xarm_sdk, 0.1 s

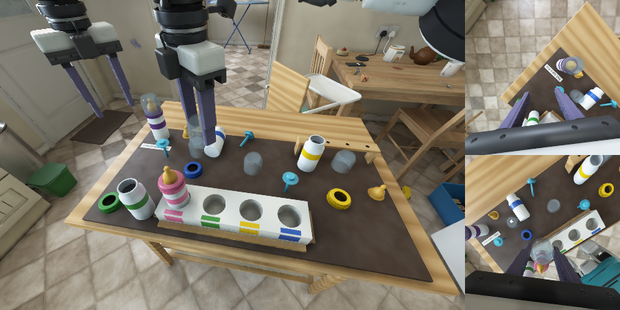R 453 67 1073, 1 0 -100, -78 -62 0, 55. L 561 300 1067, 0 0 -100, 67 -74 0, 66. Base. Head 0 46. Camera 151 0 1309, 70 0 -72, 0 -100 0
right.set_servo_cartesian([453.0, 66.9, 1073.3, -179.9, -0.4, -51.5])
right.set_gripper_position(367)
left.set_servo_cartesian([560.6, 300.2, 1066.9, 179.8, 0.2, 42.4])
left.set_gripper_position(437)
base.move(0.0, 0.0, 0.0)
head.move(0.1, 45.7)

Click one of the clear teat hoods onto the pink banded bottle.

right.set_servo_cartesian([417.1, 104.8, 1092.3, -180.2, 0.0, -43.0])
right.set_gripper_position(267)
left.set_servo_cartesian([560.5, 300.1, 1067.0, 179.8, 0.2, 42.4])
base.move(0.1, 0.0, 0.0)
